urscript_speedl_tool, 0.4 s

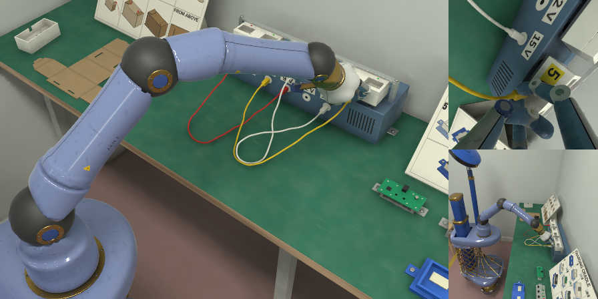R 283 751 900, 47 74 49, 45 -67 59, 19, tips 0 28 101, 11 -7 139, -11 -2 139. Base. Camera 877, -1 72 70, 100 1 0

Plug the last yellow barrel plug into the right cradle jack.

speedl(in_tool([-0.001, 0.000, 0.004, 0.00, 0.49, 0.46]), a=5)
rq_move(248)
set_thumb([0.000, 0.000, 0.000])
set_index([0.000, 0.000, 0.000])
set_middle([0.000, 0.000, 0.000])
set_base([0.000, 0.000, 0.000])
